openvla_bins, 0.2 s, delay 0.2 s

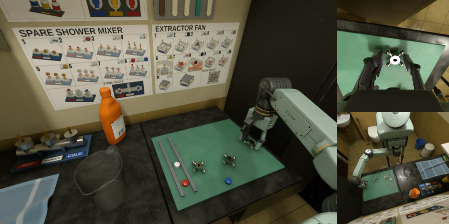R 353 122 626, 0 83 56, 46 50 -74, 54. Base. Head -13 34. Camera 489, 0 -83 -57

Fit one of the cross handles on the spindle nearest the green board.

128 128 128 128 128 128 67 128 128 128 128 128
